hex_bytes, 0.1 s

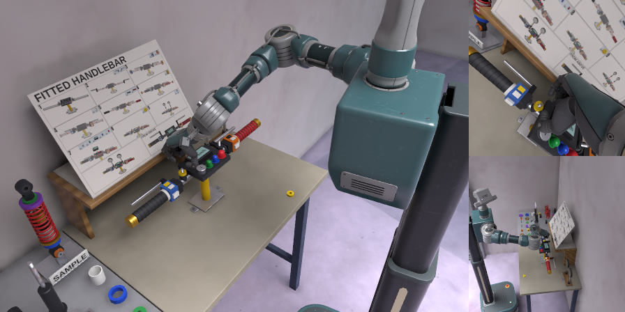R -179 714 866, -2 100 2, -89 -3 46, 21, tips 17 22 106, 17 72 108, 6 44 74, -10 40 66, -21 39 59. Base. Camera 924, -2 62 78, 100 3 0

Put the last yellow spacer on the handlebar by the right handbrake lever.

7927AF7F180580181CC80800800800800800800800800800800800800800800800800800800
